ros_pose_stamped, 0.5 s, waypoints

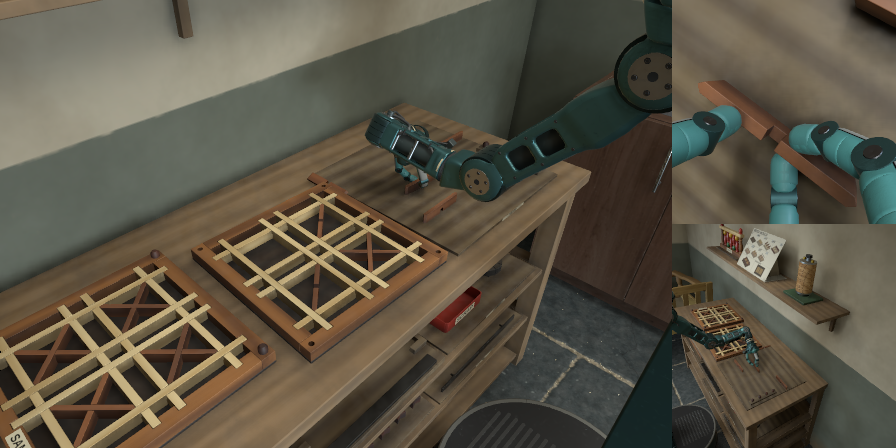R 563 -146 36, -1 -37 -93, 2 93 -37, 28, tips 0 -40 153, 11 7 152, -11 6 152. Base. Camera -98 803 745, 57 -56 -60, -70 -71 0
pose: {position: {x: 0.5626, y: -0.1465, z: 0.0363}, orientation: {x: -0.009, y: -0.982, z: 0.189, w: 0.003}}
gripper: {position: 0.0275}
thumb: {thumb_x: 0.0000, thumb_y: -0.0404, thumb_z: 0.1526}
index: {index_x: 0.0113, index_y: 0.0065, index_z: 0.1523}
middle: {middle_x: -0.0110, middle_y: 0.0063, middle_z: 0.1522}
base: {forward: 0.0000, left: 0.0000, turn_left: 0.000}

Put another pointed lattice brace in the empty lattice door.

pose: {position: {x: 0.5626, y: -0.1464, z: 0.0521}, orientation: {x: -0.009, y: -0.982, z: 0.189, w: 0.003}}
gripper: {position: 0.0125}
thumb: {thumb_x: 0.0000, thumb_y: -0.0406, thumb_z: 0.1526}
index: {index_x: 0.0033, index_y: 0.0015, index_z: 0.1483}
middle: {middle_x: -0.0031, middle_y: 0.0024, middle_z: 0.1483}
